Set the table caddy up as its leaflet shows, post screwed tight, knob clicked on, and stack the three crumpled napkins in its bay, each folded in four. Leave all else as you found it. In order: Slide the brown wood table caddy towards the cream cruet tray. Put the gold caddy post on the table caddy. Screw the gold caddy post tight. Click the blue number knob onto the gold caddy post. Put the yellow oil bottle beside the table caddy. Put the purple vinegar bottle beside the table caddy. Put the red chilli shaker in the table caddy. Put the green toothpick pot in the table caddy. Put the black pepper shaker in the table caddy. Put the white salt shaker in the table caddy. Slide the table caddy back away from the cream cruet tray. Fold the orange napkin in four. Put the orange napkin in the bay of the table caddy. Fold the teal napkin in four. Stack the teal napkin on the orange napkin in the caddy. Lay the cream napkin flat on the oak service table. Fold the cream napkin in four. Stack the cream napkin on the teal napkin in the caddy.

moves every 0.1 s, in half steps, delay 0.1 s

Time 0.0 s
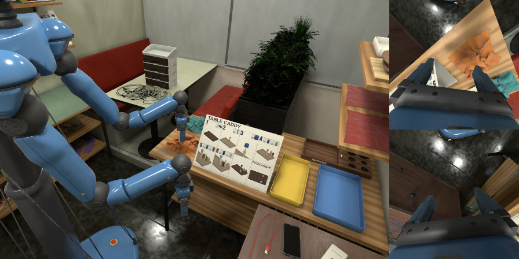C534 R494705406500600500478500597094e419665384 L487690512500600500477500597094e414657493

hold
R503488503504496493500 L505484504503500492500
R511472506510490482500 L513460511504500482500
R512464508512486477500 L518444515506498477500
R512462508515486475500 L520440517507498473500
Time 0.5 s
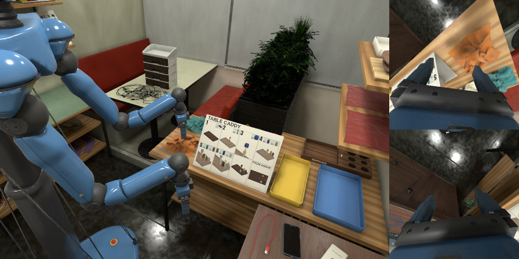C534 R495702407508600505473497596094e418666383 L489685514509600502477500597094e413657493

R513460511515486475500 L520442517507498473500
R514460509515486475500 L520442515507500473500
R514460509515486475500 L520442515506500475500
R513460511515486475500 L520442517506498475500
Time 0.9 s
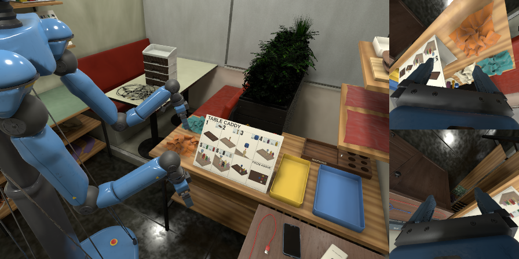C534 R498692410527594520460493591094e411668380 L494670517531595508476499597094e412658494

R513460511515486475500 L520440517507498473500
R514460509515486475500 L520440517507498473500
R513458511515486475500 L520440515506498475500
R511458510515486475500 L520440515506500475500
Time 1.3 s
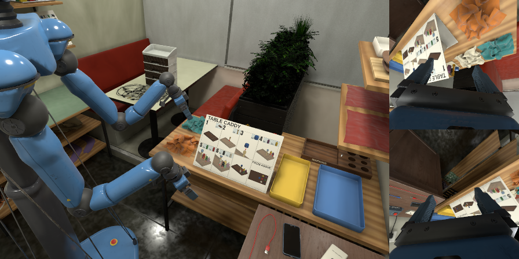C534 R501684412540586532450491586094e408668379 L498658521547587513475499597094e412658494

R511458510515486475500 L520440517507500473500
R511458510515486475500 L520438517507498473500
R511458510515486475500 L518438515507498473500
R511458510513486475500 L518438515507500473500
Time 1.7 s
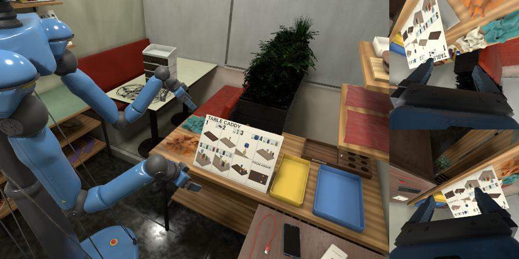C534 R504673414552571548438493578094e404669377 L503643525566573518474499596094e412657496

R511458510515486475500 L518438517506500475500
R509456510515486475500 L518438517506498475500
R509456510515486475500 L518438517507498473500
R509458510515486475500 L518438517507498473500
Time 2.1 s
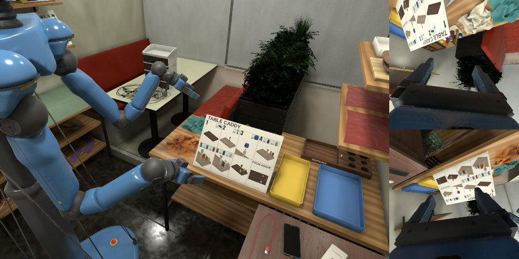C534 R506664417558555560429497570094e402669376 L507629529579558522473500596094e413657497

R506468506510490482500 L513454511504500480500
R503486503505496491500 L505480504
L499496502501500498500
R500500500
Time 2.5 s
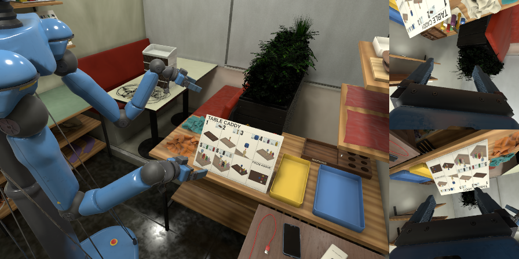C534 R507660417559547566426500567094e402669376 L509623530583550524473500596094e414656498

L500500500
R510494482498506506500
R529484459496516511500
R540480444495524515500
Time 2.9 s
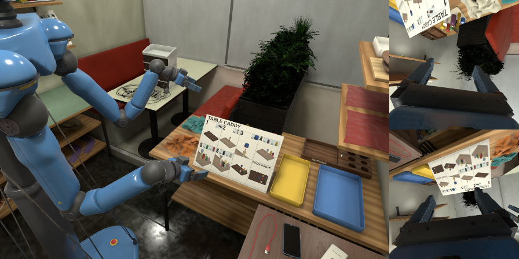C534 R509659415560549563428499569094e403669376 L509623530583550524473500596094e413656498

R544478439494526517500
R541478440494524517500
R541478440494524517500
R539478439494526517500
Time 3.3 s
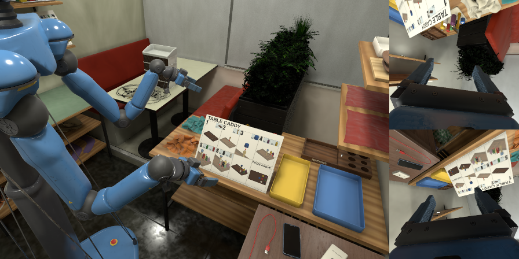C534 R519654402564559549443494582094e415667375 L509623530583550524473500596094e413656498

R539476439492526516500
R539476439492526516500
R539478439494524517500
R539478439495524515500
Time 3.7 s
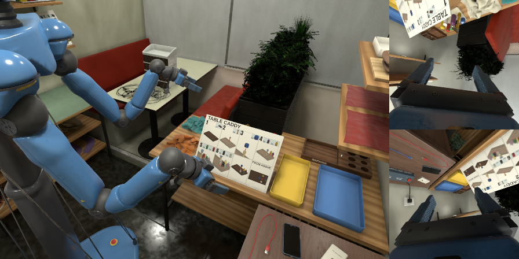C534 R529648386563571532463491592094e433661372 L509623530583550524473500596094e413656498

R539476439493526515500
R538476439492526516500
R537476441494524517500
R537476441494524517500
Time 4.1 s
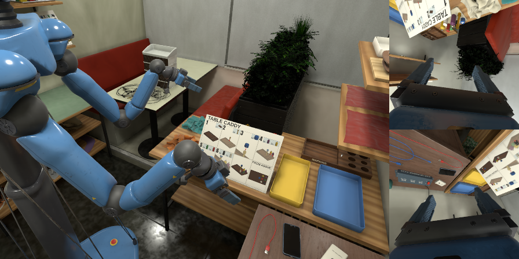C534 R536644375559578518480492598094e443655371 L509623530583550524473500596094e413656498

R538476439494526517500
R537476441493526515500
R537476441493524515500
R535476440494524517500
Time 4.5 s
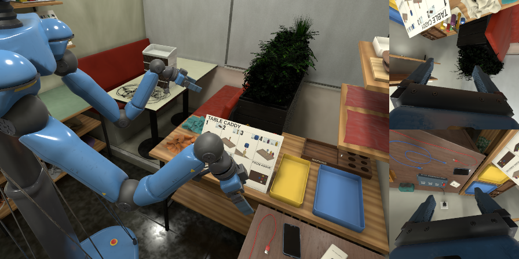C534 R546638360550587502502496600094e459641367 L509623530583550524473500596094e413656498

R535476440494524517500
R525480456494518511500
R510490482497508503500
hold
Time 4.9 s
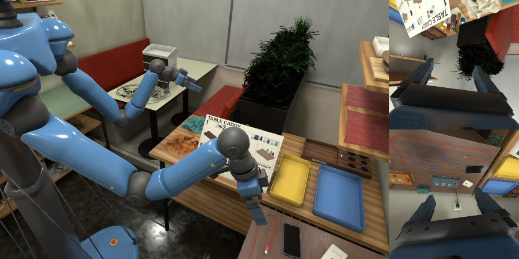C534 R552635350542591494515500599094e466632364 L509623530583550524473500596094e413656498

hold
R497498501500500500500
hold
B501499502
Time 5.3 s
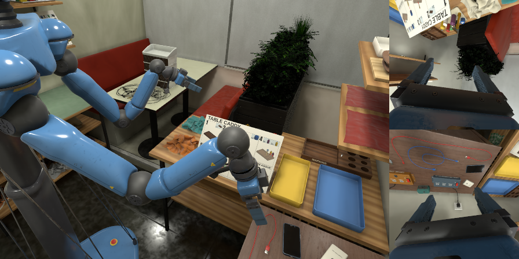C534 R551635351542591493515500599094e466632364 L509623530583550524473500596094e413656498

B503495508
B505490517
R503502499 B508484526
B511480534
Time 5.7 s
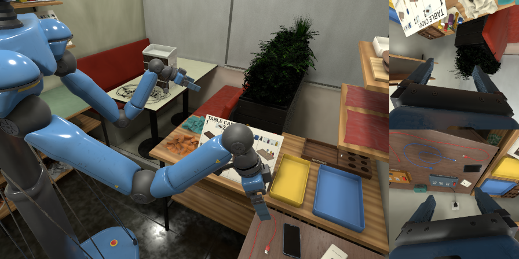C534 R556634355542591495512500599094e469632365 L507623533582550527469500595094e413656498

B514475542
B516471549
B518468555
B520465561
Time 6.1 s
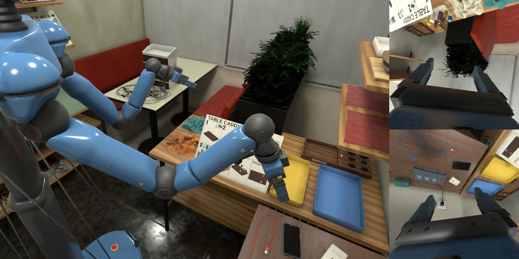C534 R575635376542591502496500600094e489632372 L499623543577550539454500589094e411656493

B522462566
B524459570
B525458574
B527456578
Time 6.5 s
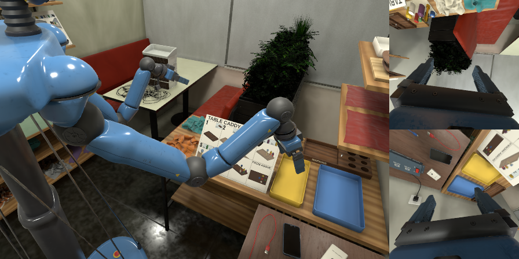C534 R593634403541591510477500597094e506632382 L487623554568550553439500579094e410656489

B527455579
B528454580
B528454580
B528454580
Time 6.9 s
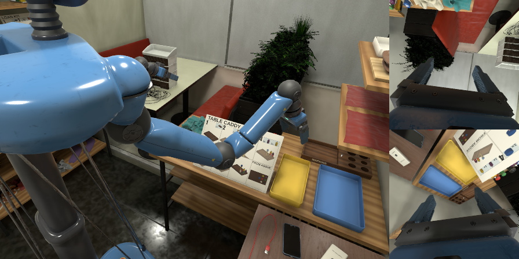C534 R608635444537591519454500589094e529632402 L468623564553550568421500562094e410656483

B526455579
B525457576
B524459572
B523461568
